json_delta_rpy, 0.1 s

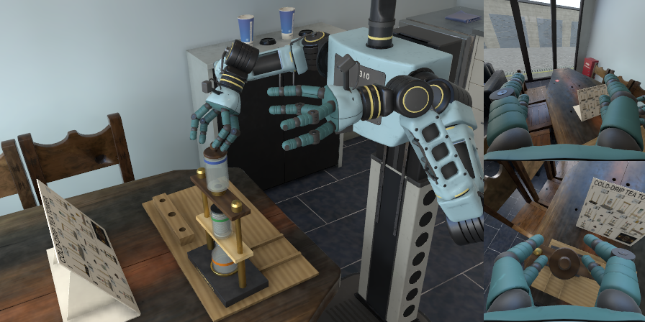R 529 -48 458, 59 24 -77, 38 -93 0, 57, tips 19 -38 131, 19 36 132, -19 36 131, -19 -36 131. L 518 271 645, 93 -37 -7, -37 -93 2, 112, tips 19 66 131, 19 -66 131, -19 -66 131, -19 66 131. Base. Camera 900 886 992, -38 -77 -51, -88 47 -6

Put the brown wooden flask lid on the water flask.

{"right": {"position": {"x": -9.1, "y": -4.2, "z": 5.8}, "grip": 0.72}, "left": {"position": {"x": 0.1, "y": 0.3, "z": -0.1}}}
